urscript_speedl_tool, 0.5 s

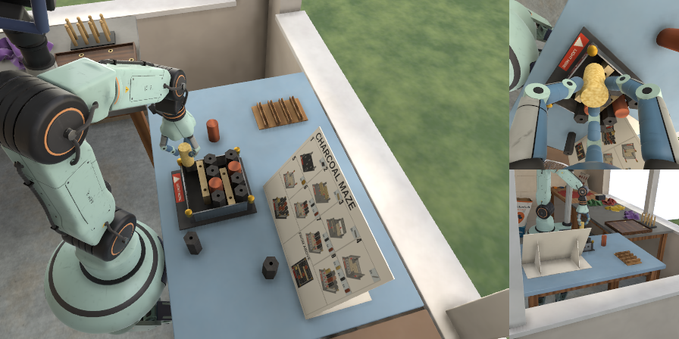R -195 766 571, 1 100 -1, 91 0 42, 33, tips 0 -25 146, 22 12 146, -21 12 146. Base. Camera 932, 1 84 55, 100 -1 0

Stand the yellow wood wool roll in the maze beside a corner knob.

speedl(in_tool([0.000, -0.002, 0.061, -0.01, 0.01, 0.00]), a=5)
rq_move(223)
set_thumb([0.000, 0.003, -0.002])
set_index([0.003, -0.001, 0.001])
set_middle([0.000, 0.000, 0.000])
set_base([0.000, 0.000, 0.000])
